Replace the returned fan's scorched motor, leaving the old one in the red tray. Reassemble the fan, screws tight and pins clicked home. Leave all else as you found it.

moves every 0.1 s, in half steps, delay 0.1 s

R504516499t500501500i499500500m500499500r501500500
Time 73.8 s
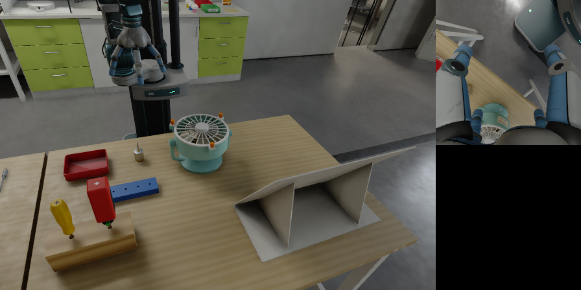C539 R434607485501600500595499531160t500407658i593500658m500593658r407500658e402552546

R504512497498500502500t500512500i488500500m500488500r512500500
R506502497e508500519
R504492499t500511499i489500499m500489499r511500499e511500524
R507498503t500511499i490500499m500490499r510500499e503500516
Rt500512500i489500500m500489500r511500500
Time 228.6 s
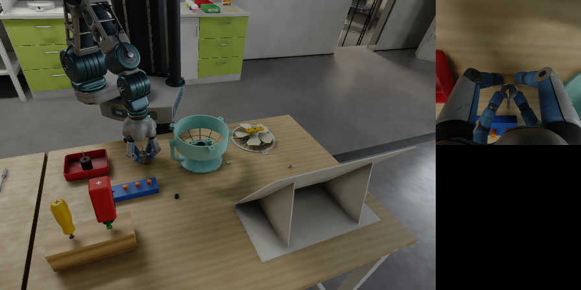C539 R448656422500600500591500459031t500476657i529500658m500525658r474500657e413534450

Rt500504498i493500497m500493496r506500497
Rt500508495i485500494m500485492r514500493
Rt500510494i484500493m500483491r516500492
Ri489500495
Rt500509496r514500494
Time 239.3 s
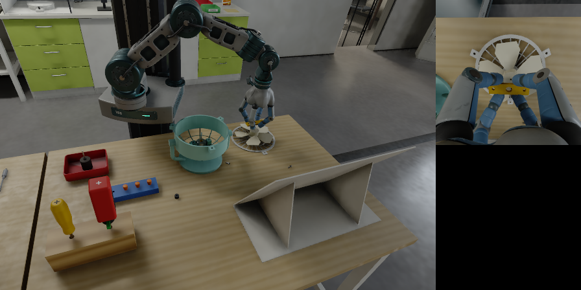C539 R547642465501600500591499459030t500474656i523500656m500523655r476500657e480551461

R429428449
R424438446498498502500
R417450443i489499495m499490496r515499494
R413468440i488499494m499489495r515499493
R408484437i487499494m499489495r515499493
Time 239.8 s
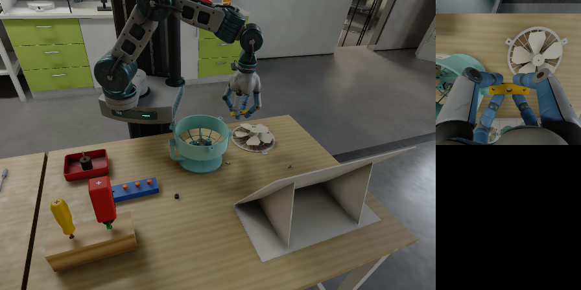C539 R529624452501600499591499459031t500474656i524500657m500524657r476500657e459540456

R408494435i487499494m499489495r515499493
R410498434i486499494m499488495r514499494
R412502438i486499494m499488495r514499494
R419506443i486498494r514499494
R446518462i486498494m499488494r514498493
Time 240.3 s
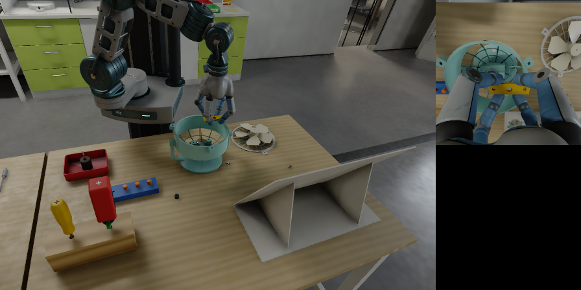C539 R505623435501600499591499460032t500474656i525500657m500525657r476500657e438534451

R476530480i486498494m499488494r514498493
R495526495i486498494r514498494
Ri486498494m499488495r514498494
Ri486498494m499488495r514498494
R500498500i486498494m499488495r514498494
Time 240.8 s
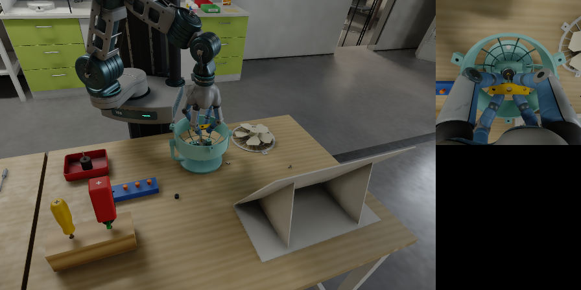C539 R497627429500600499591500460032t500474656i525500657m500525656r476500657e434534450

Ri486498494m499488495r514498494
Ri486498494m499488495r514498494
R500510500500498500500i486498494m499488495r514498494
R498530500502496500500i486498494m499488495r514498494
R498544498i486498494m499488495r514498494
R498548498i486498494m499488495r514498494
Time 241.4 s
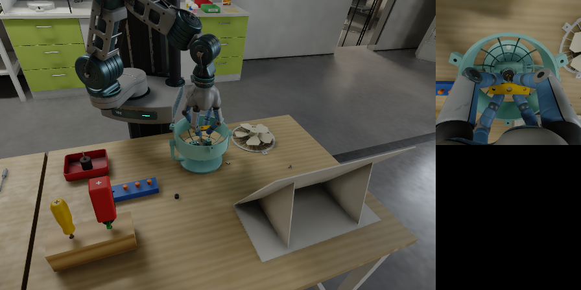C539 R497630429500600500592500461032t500474656i525500657m500525657r476500657e435535450

R498542500i486498494m499488495r514498494
R498530500i486498494m499488495r514498494
R500520500i486498494m499488495r514498494
R500516500i486498494m499488495r514498494
R500512500i486498494m499488495r514498494
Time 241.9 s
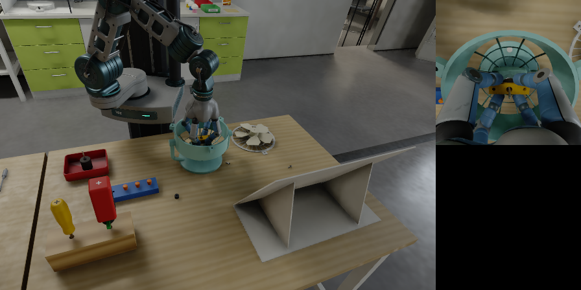C539 R497640429500600500592500461032t500474656i525500657m500525657r476500657e439537448

Ri486498493m499488495r514498494
Ri486498493m499488495r514498494
Ri486498493m499488495r514498494
Ri486498494m499488495r514498494
Rt500513494i478498489m499479490r523498489
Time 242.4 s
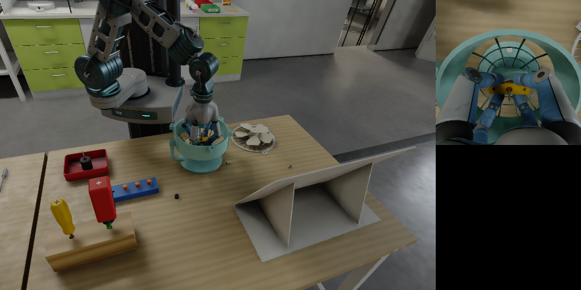C539 R497641429500600500592500461032t500474656i525500657m500525657r476500657e439537448

R500500500t500519490i469498482m499471483r531498482
Rt500510496i484499492m500485493r516499492
Rt500499500i501500500m500501500r499500500
Rt500497500i503500500m500503500r497500500
Rt500495500i504500500m500505500r496500500
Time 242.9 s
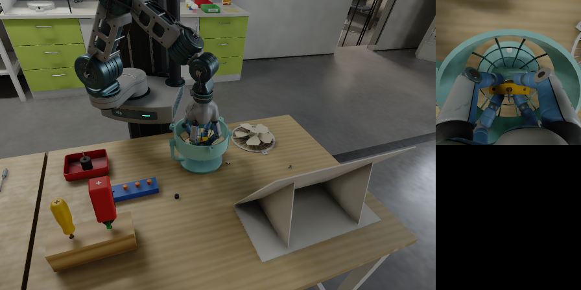C539 R497641429500600500592500461034t500473656i526500657m500526657r475500657e439537448

Rt500493501i507500500m500507500r491500500
Rt500493501i508500500m500508500r490500500
Rt500497501i505500501m500505501r494500500
hold
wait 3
R500472500
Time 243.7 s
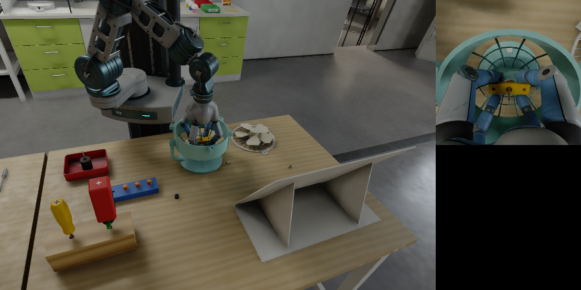C539 R497641429500600500592500461050t500466657i535500658m500535657r465500657e439537448

R500442500
R500420500
R500416500
R500424500
R500442500
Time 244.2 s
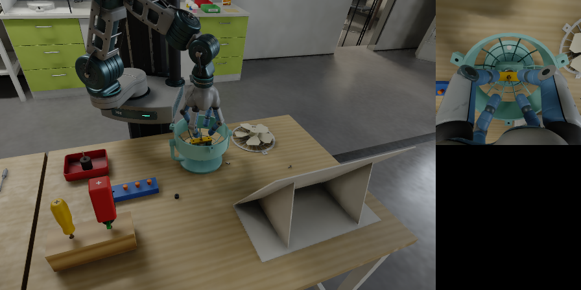C539 R497626429501600500592500461050t500466657i535500658m500535658r465500657e433534450

R500468500
hold
hold
R500500500
R504500499t500505500i494500500m500494500r505500500
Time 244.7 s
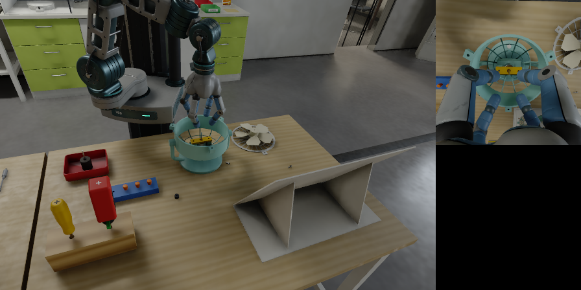C539 R497619429500600500592500461050t500466657i535500658m500535658r465500657e431533451

R520500500500508500500t500510500m500490500r510500500
R539504501500518500500t500505500i494500500m500495500
R559506499500528500500t500505500i494500500m500495500r504500500
R571508496500534500500t500502499i496500499m500496499r502500499
R577508497500536500500t500508497i489500495m500488495r510500496e569528486
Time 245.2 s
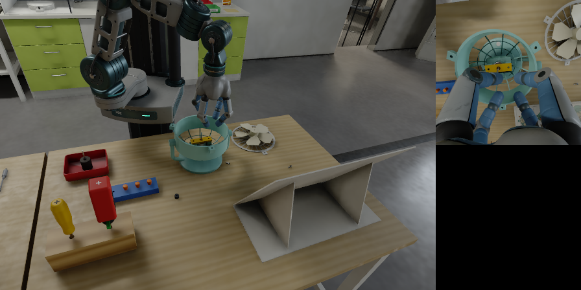C539 R506619429500600500585500447034t500474657i527500658m500527658r474500657e438534450

R579508499500536498500t500503499i495500498m500495498r505500498
R579508499498536498500t500506498i490500496m500491496r510500496
R579508497498536498500t500496502i505500503m500505503r495500503
R579512497500536498500t500500501i499500500m500499500r501500500
R579514497500536498500t500496502i506500503m500506503r494500503
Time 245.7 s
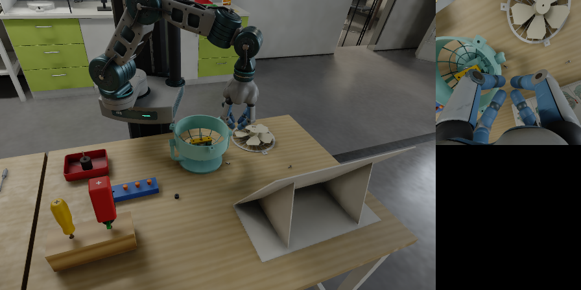C539 R527622428500600500563500422023t500478656i520500655m500520655r480500655e457541447

R579520497500536500500
R579528499500536500500m500504502
R577536499500536498500
R579540497498536498500
R579544497498536498500
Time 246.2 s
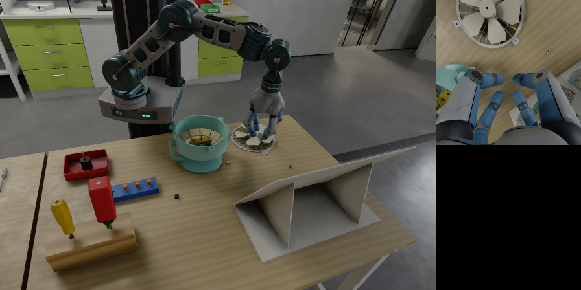C539 R548629428499600501533501406029t500476657i524500657m500524657r476500657e478551446

R579546499500534498500
R579546497500536498500
R579544497498536498500
R579544497498534498500
R575542497498532498500
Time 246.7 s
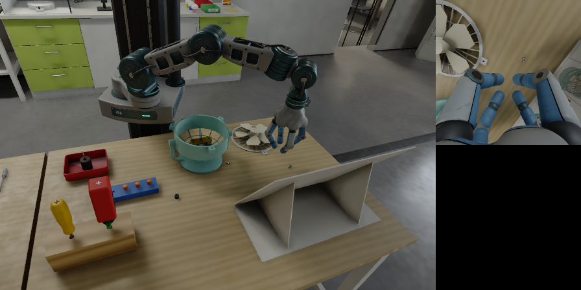C539 R569641427499600500501501400029t500476657i524500657m500524658r476500657e499566447

R560536496500528498500
R543526500500520498500
R520512498
R508502498498502498500
R502498498
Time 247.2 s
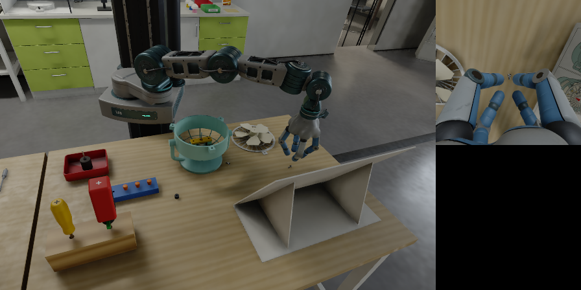C539 R581648426499600501482500402029t500476657i524500657m500524658r476500657e513581451

hold
R500502500t500505500i495500500m500495500r504500500
R500518500
R500536500500500498500t500505500i495500500m500495500r505500500
R500544500t500502499i496500498m500496498r504500499
